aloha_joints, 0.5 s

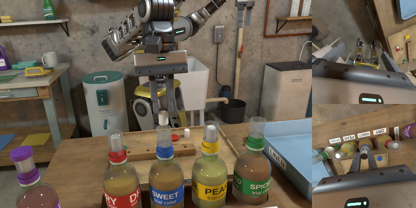R joints 92 69 -62 50 -115 102 23, 440 -647 318, 13 -15 -98, -74 -67 0, 21. L joints 136 33 -105 98 -51 97 -118, 382 128 427, 0 0 -100, 0 -100 0, 110. Torso joints 471. Base. Camera 717 -1050 529, -55 74 -38, 82 57 -5
[2.373, 0.584, -1.828, 1.704, -0.893, 1.696, -2.066, 1.00, 1.602, 1.204, -1.082, 0.868, -2.003, 1.783, 0.404, 0.19, 0.471, 0.000, 0.000, 0.000]

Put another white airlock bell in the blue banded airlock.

[2.373, 0.584, -1.828, 1.704, -0.894, 1.696, -2.066, 1.00, 1.506, 1.240, -1.083, 0.916, -1.950, 1.711, 0.437, 0.13, 0.471, 0.000, 0.000, 0.000]
